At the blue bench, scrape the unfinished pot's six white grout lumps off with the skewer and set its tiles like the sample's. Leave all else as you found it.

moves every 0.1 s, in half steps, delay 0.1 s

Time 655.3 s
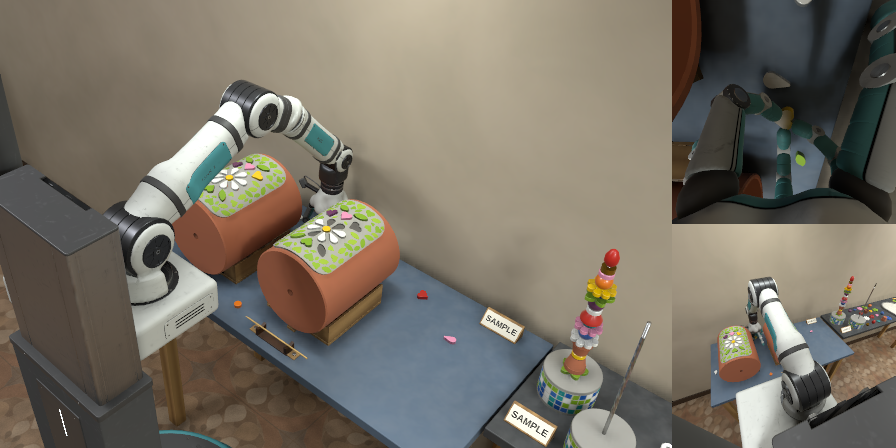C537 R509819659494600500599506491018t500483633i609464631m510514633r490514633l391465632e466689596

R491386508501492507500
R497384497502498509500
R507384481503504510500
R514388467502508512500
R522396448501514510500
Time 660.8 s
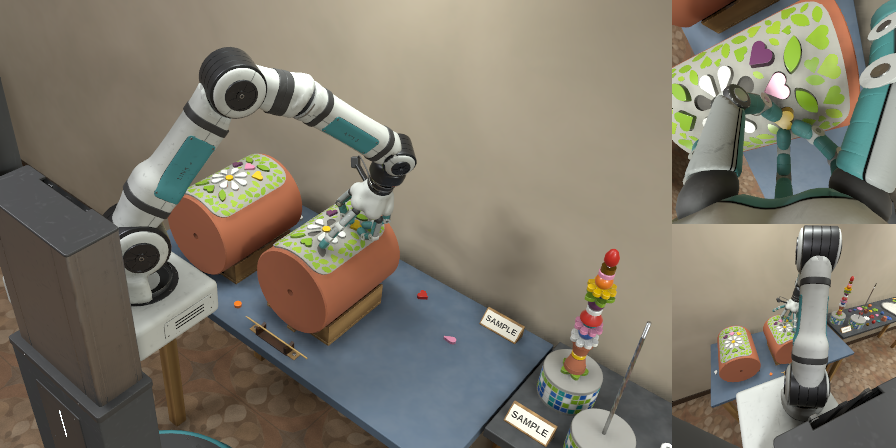C537 R525766599472593523585535460019t500483633i610464631m510514633r490514633l391465632e464652551

R499498498t500499500i501500500m500499500r500499500l499500500
R500492497i500500501m500501500r500501500l501500500
R500488497t500499500i499500501m501501500r499501500
R500490497t500498500m501502500r499502500
Rt500497500i500500499m502502500r498502500l499500499
Rt500496500i502499498m502503500r498503500l497499498
R499498498i503499498
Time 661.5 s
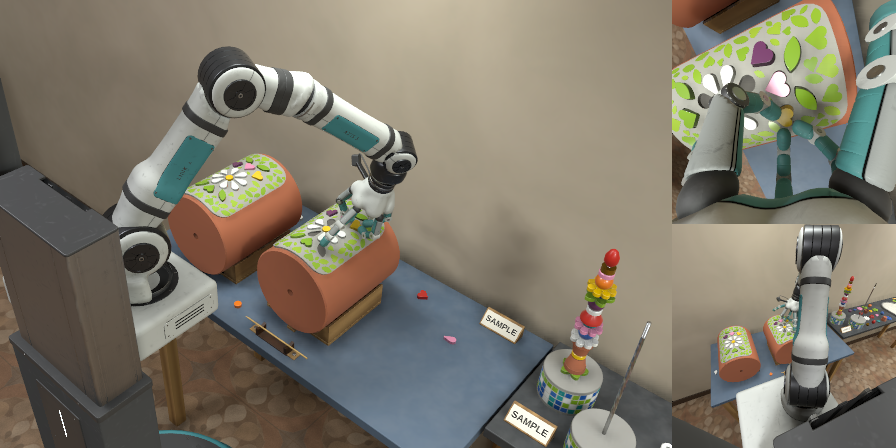C537 R526764599472593523585535460022t500481633i609464632m511515633r489515633l392465632e463652551

Rt500503500i503499498m499498500r502498500l496498498
R498494501499500496500t500506500m497496500r503496500
R497492503496502493500
R497494503496502493500t500505500m497496500r503496500
R497500500t500505500m497496500r503496500
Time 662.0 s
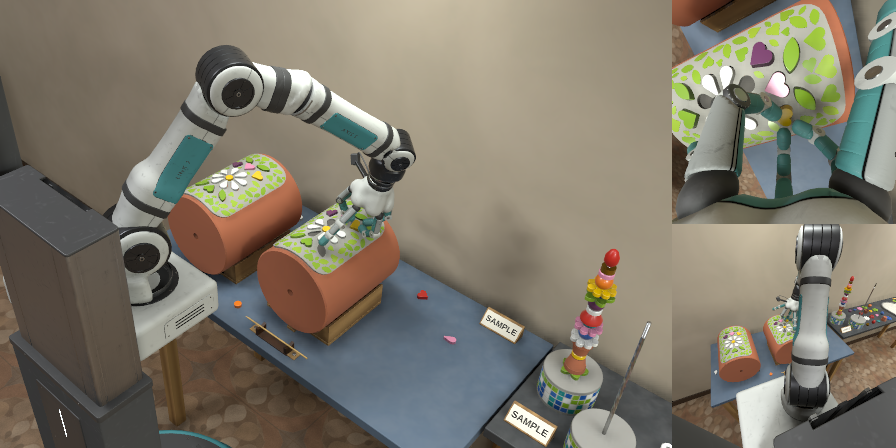C537 R526763599475594522586532460018t500483633i613463629m510514633r490514633l387463629e462651551

R497506500t500505500m497496500r503496500
R496510501t500506500m497495500r503496500
R497510503t500506500m497495500r503496500
R494514502t500505500m501500500r503496500
Rt500505500m500501499r504495500
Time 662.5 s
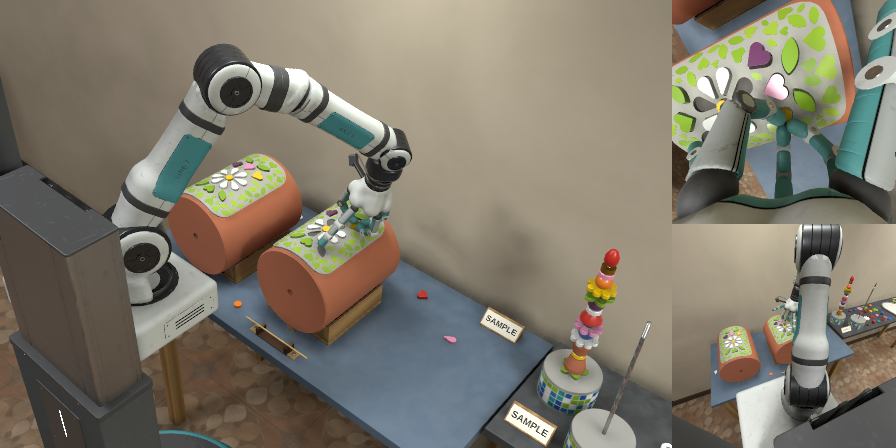C537 R526765599477595521586530459005t500491633i613463629m507509633r493509633l387463629e462651551

R493508501r505496502
Rt500502498m496497498r503498498l501501501
Rt500510490i496502504m492490492r507492491l504501503
Rt500514487i495502505m490487489r509490488l505502504
R494502499t500506492i496501503m495494493r505495493l502501502
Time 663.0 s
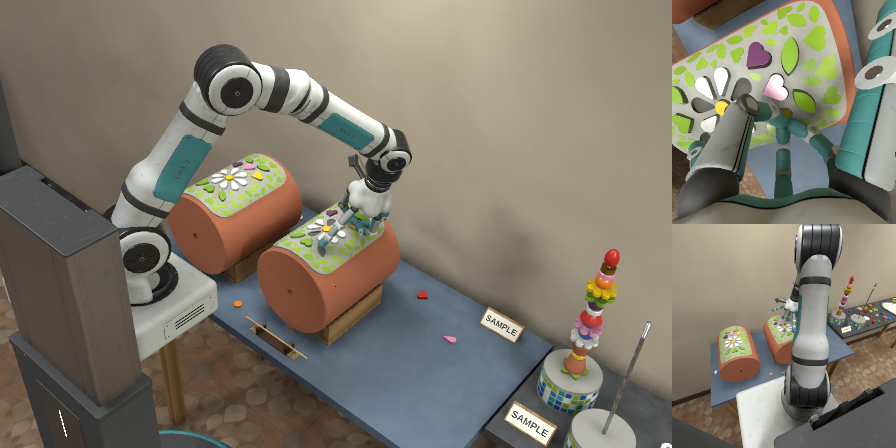C537 R526765600477595521586530459000t500495632i612463630m507508632r495506632l388464630e462651551

R497494500498498501500t500490500i501500499m503506499r497507499l498500499
R501474507499494498500t500483501i504499496m508513501r492514501l496499497
R504456520496490495500t500482503i503499498m508514502r491515502
R498452554492480491500t500486503i503499498
R488464591488470489500t500493501i504499496m503505501
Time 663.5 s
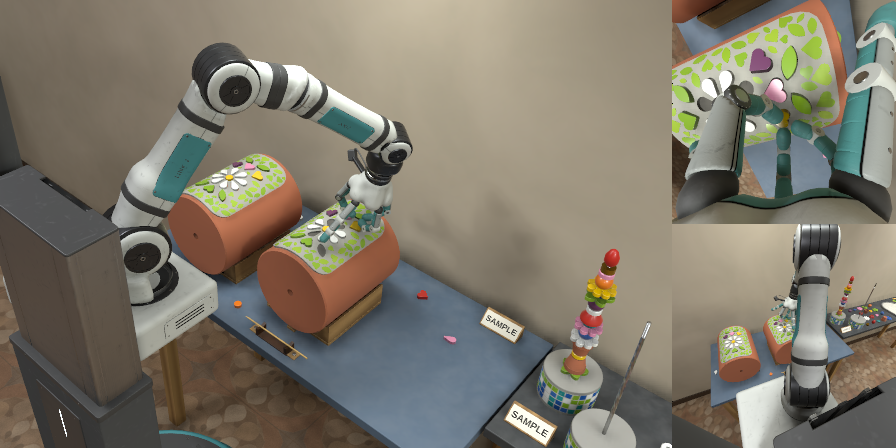C537 R526761602477596518588528462022t500482631i609465633m512515631r489515631l388464630e460650552

R477482616489470491500i503499497r499502501
R471500621494474492500i503499497
R465518618496482495500
R462536613499490496500
R458558603502496499500i503499497
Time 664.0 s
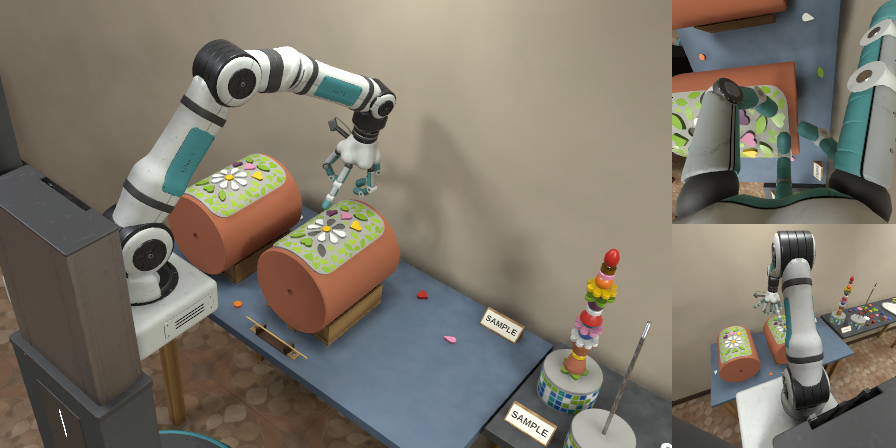C537 R520758631482598506597519482034t500475632i611464631m515520632r485520633l387464629e460656567

R458576590501498502500
R461592575503498503500
R463600565503496500500
R466604559503490497500
R468602555503480495500
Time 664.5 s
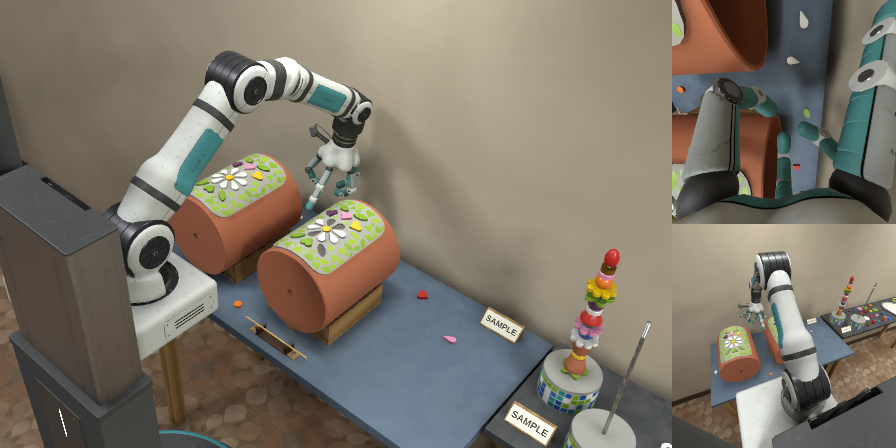C537 R509780654481598505597519486034t500475632i612464630m515520632r485520633l387464629e462669583

R467594554502466490500
R463584552503454487500
R460568549503448487500
R460554546502446490500
R463544544501448492500
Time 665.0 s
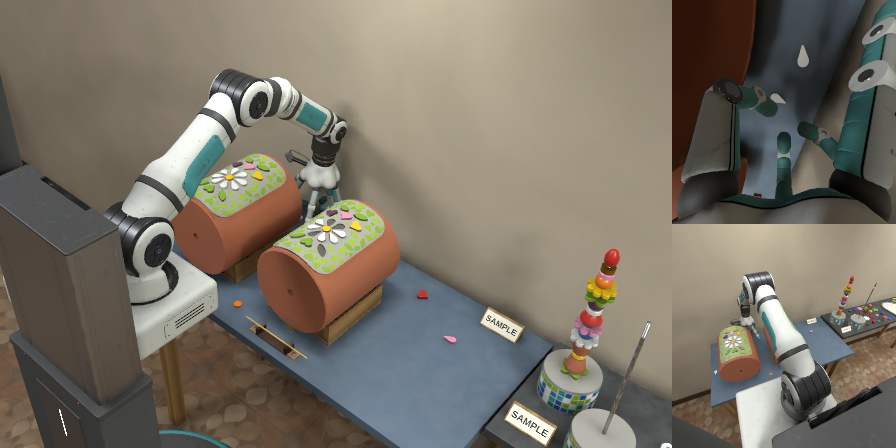C537 R500804669488599500597511519034t500475632i612464630m515520632r485520633l387464629e460685597

R464540541501454492500
R469530534501464494500
R475520526500474497500
R486512514502484499500
R494506505502492499500
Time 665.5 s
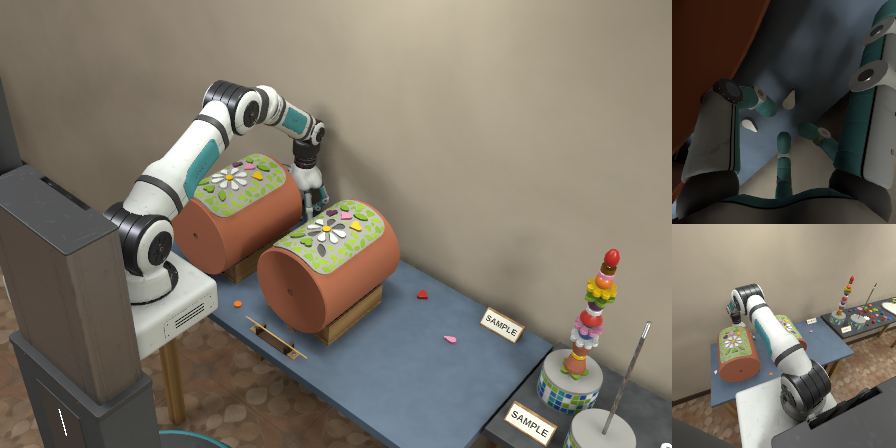C537 R491814680495600497583506555034t500475632i612464630m515520632r485520633l387464629e455695605

hold
hold
hold
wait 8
R500508497t500503500i501499499m498497500r502497500
R500518497t500505500m497496500r503496500
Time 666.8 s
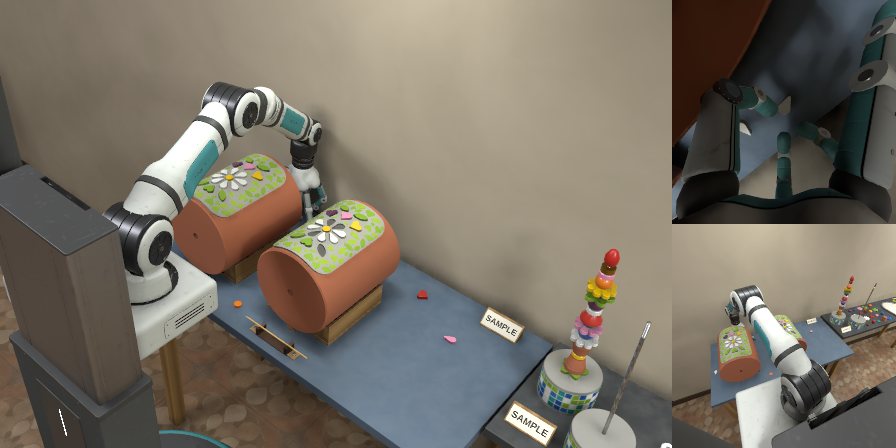C537 R490815681495600497582505558034t500475632i612464630m515520632r485520633l387464629e455696606

R500526497r503496500
R499530496t500504500i501500499m497496500r503496500
R499524496t500504500m497496500r503496500
R500516497t500504500m497496500r503496500
Rt500504500m497496500r503495500
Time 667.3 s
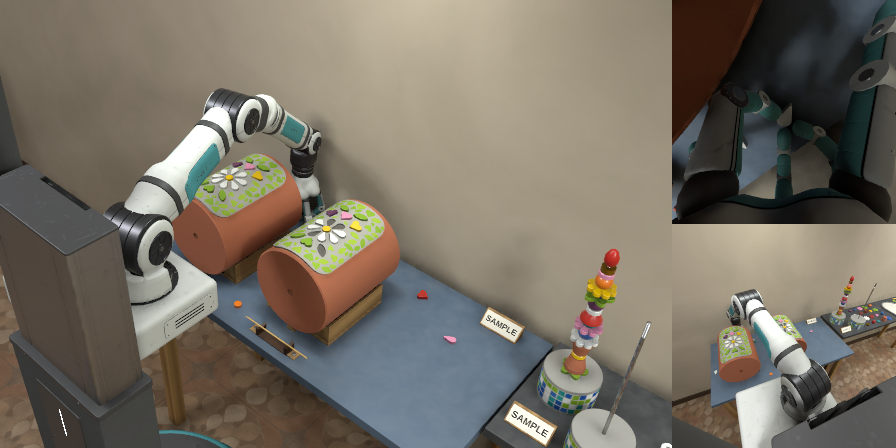C537 R490822680495600497582505558020t500482632i611464631m510515633r489515633l387464629e455700607

Rt500504500m497496500r503495500
R500496497t500505500m497496500r503495499
Rt500500499m500499499r501499498
Rt500502497i501500499m499498497r502498497l501500501
Rt500504496i498501502m498497496r503497496l504501503
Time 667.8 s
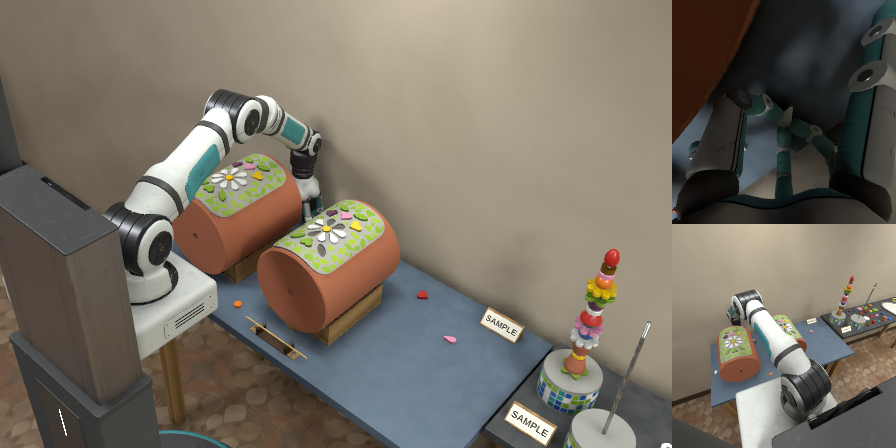C537 R490823680495600497581505558014t500484633i611464631m509512633r492511633l387464629e455701607

Rt500504498i497501503m498498498r502498498l505501505
Ri496501503r502498498l506502505
Rt500504497i495501504m498497498r502497498l506502505
Rt500505496i495501504r503496497l506502505
Ri502499498m497496497l498499498
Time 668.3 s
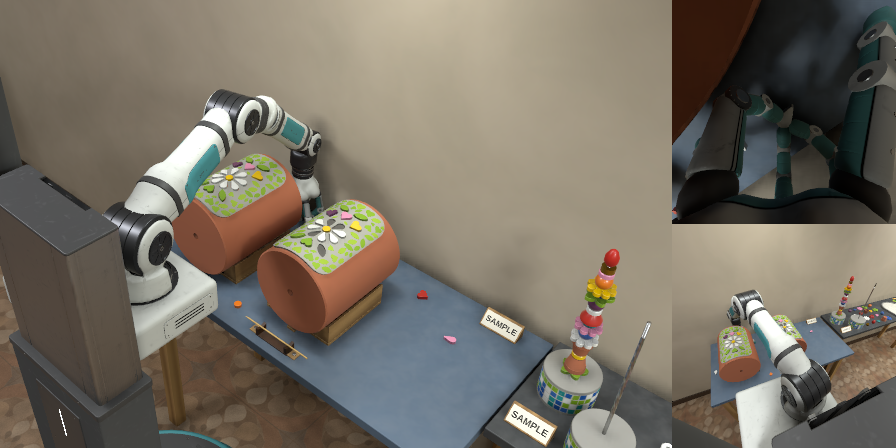C537 R490823680495600497581505558013t500485632i606466635m508512632r492511632l395466636e456701607

Ri502500498l498499498
Rl498499498
Rl498500498
Ri502499498
Ri502499498
Ri502499498l498499498
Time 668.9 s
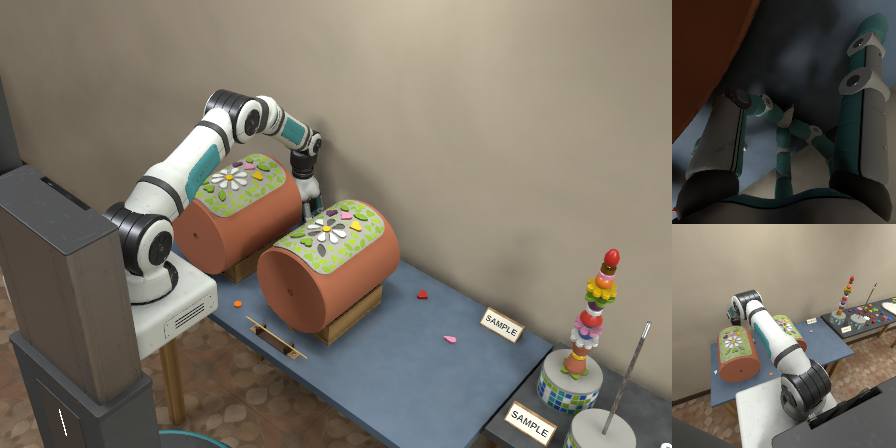C537 R490823680495600497581505558013t500485632i602467638m508512632r491511632l393465634e456701607

hold
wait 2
R500494497
R502488496500502500500
R508474488500510500500
R518462477500518503500
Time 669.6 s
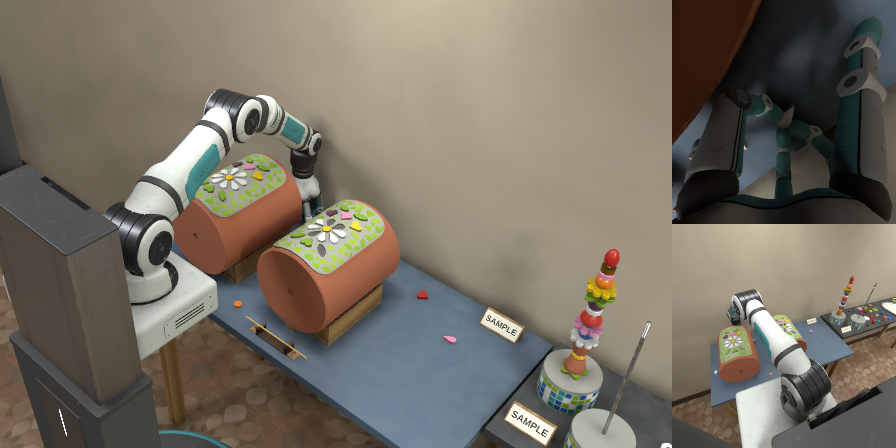C537 R490822680495600497582505557013t500485632i601467639m508512632r491511632l391465632e456700607

R529450463502532506500
R540442451503546510500
R543430448505556512500
R541420450506558513500
R535402458507548512500
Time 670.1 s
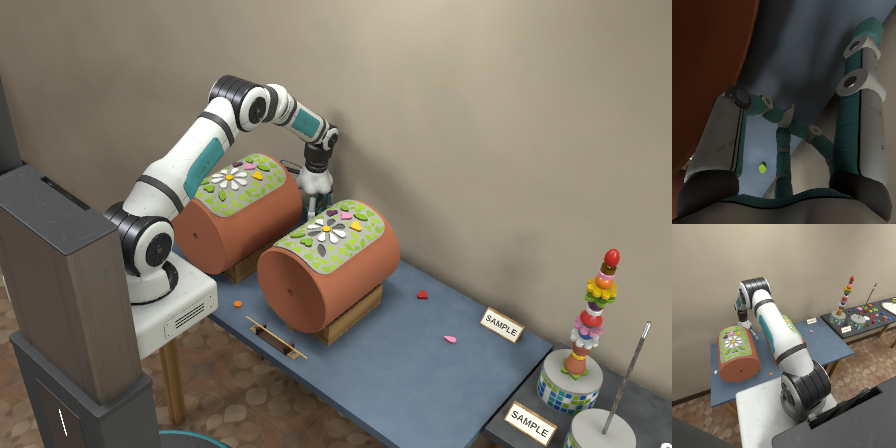C537 R498809671489599502596510527013t500485632i600467640m508512632r491511632l391465632e460687599

R530388464509532511500
R520380471511506504500
R512378471512482498500
R507380471512460493500
R509388467511446488500
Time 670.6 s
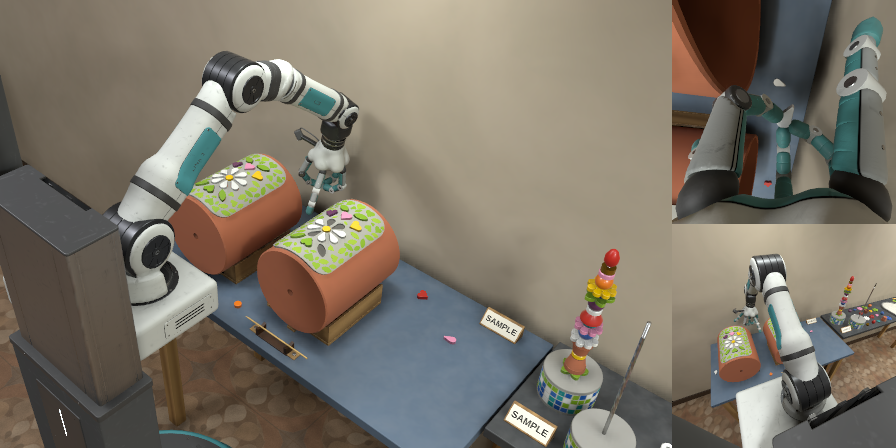C537 R505779662484598514598515510013t500485632i600467640m508512632r491511632l391465632e459668584

R511404457510436484500
R513424444506430482500
R516446429502428483500
R519464416498428486500
R520480405498430488500
